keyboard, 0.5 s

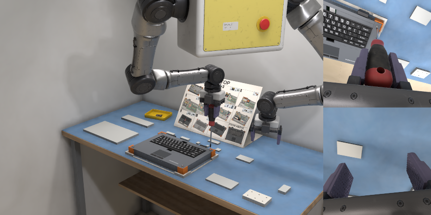R 430 709 1544, 6 98 17, 94 0 -34, 94. L 208 619 1611, 0 100 0, 86 0 -52, 31. Base. Camera 829, 0 34 94, 100 1 0

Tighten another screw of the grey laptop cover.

L> a3 s1 q65 x9
